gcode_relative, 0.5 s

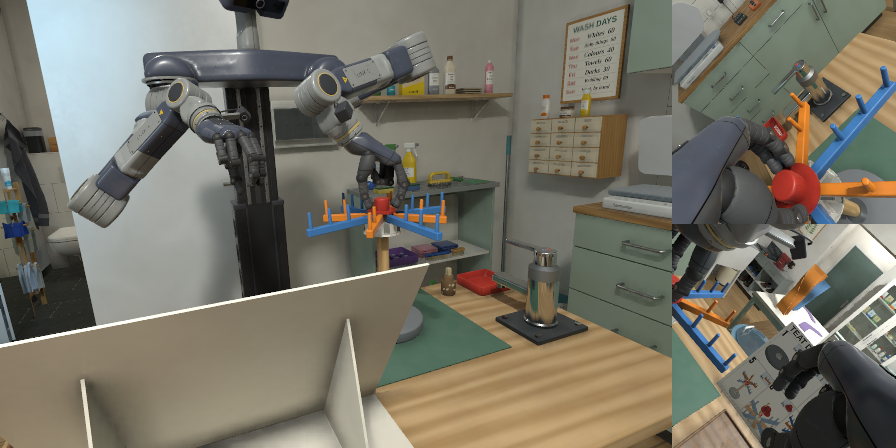R 465 -93 321, 31 9 -95, 85 41 32, 37, tips 15 21 124, 24 72 125, 7 72 125, -10 40 66, -21 39 59. L 506 157 266, -1 0 -100, -18 -98 0, 38, tips 15 -20 125, 24 -73 125, 6 -74 125, -10 -40 66, -21 -39 60. Base. Camera 1178 -178 402, -92 32 -23, 34 94 -5

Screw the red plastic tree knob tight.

T1 G91 G1 X0.0 Y0.0 Z0.0 A0.0 B0.0 C0.0 S36.7
T2 G91 G1 X0.0 Y0.0 Z0.0 A0.0 B0.0 C0.0 S20.3
T2 M100 (thumb) -0.4 -5.6 0.1
T2 M100 (index) 0.0 8.2 0.0
T2 M100 (middle) 0.0 8.5 0.0
